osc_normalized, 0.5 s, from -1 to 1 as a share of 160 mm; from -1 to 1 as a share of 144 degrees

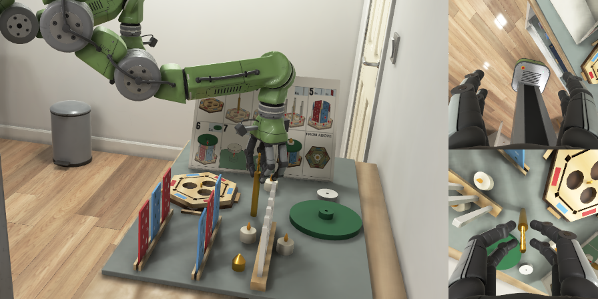R 500 -331 125, 0 0 -100, -1 100 0, 22, tips 18 -19 146, 18 19 147, -18 19 147, -18 -18 147. L 345 171 222, 0 0 -100, 20 -98 0, 126, tips 18 74 147, 18 -74 147, -18 -74 147, -18 74 147. Base. Camera -198 -1298 657, 48 80 -37, 87 -49 7

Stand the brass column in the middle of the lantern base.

[0.001, 0.000, -0.010, 0.000, 0.000, 0.000, 0.85, 0.000, 0.022, 0.000, 0.000, -0.025, -0.002, 0.000, -0.043, 0.000, 0.000, 0.044, 0.000, 0.000, 0.000, 0.000, 0.000, 0.000, 0.000, -1.00, 0.000, 0.000, 0.000, 0.000, 0.000, 0.000, 0.000, 0.000, 0.000, 0.000, 0.000, 0.000, 0.000, 0.000, 0.000]
